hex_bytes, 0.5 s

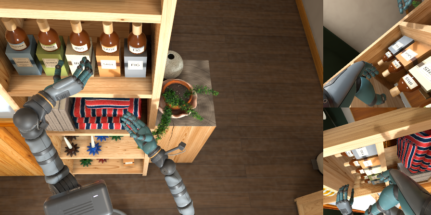R -28 1009 415, -70 -71 13, -21 38 90, 95, tips 15 -8 124, 21 102 126, 4 102 125, -12 103 122, -27 98 106. L -208 788 521, -2 1 100, -100 0 -2, 60, tips 15 -10 124, 21 -84 126, 4 -84 125, -12 -85 122, -27 -87 110. Camera 2478, 8 90 44, 100 -9 0

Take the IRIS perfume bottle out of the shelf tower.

82D7F682F8008008000478008008008008008008008008008008008008008008007C87F8804800800800608800800800800800800800800800800800800800800800
